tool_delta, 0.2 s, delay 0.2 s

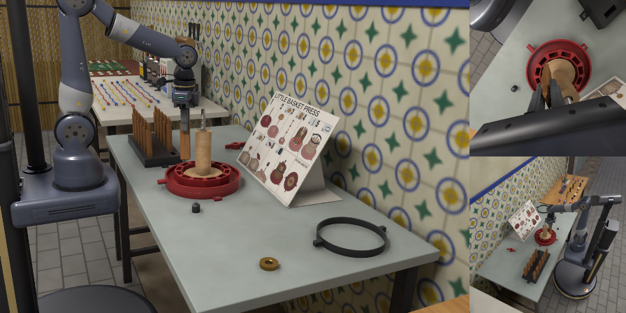R -148 378 1362, 0 100 1, 11 -1 99, 13. Base. Camera 587, 1 33 94, 100 -3 0

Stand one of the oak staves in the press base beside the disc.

R437463500501500466494 B500500500
